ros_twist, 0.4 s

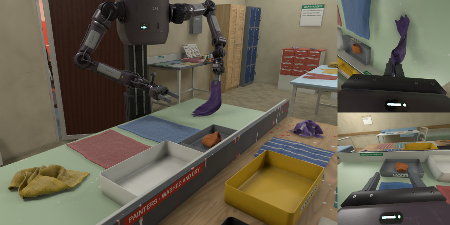R 403 0 198, 83 49 -27, 51 -86 0, 80. L 271 402 211, 32 -30 -90, -50 75 -43, 6. Base. Camera 1564 -671 562, -83 46 -31, 49 87 0

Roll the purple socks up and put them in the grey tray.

right_twist: {linear: {x: 0.000, y: 0.000, z: 0.000}, angular: {x: 0.00, y: 0.00, z: 0.00}}
right_gripper: {position: 0.080}
left_twist: {linear: {x: 0.105, y: -0.051, z: 0.130}, angular: {x: -0.13, y: -0.22, z: 0.10}}
left_gripper: {position: 0.004}
cmd_vel: {linear: {x: 0.000, y: 0.000}, angular: {z: 0.000}}
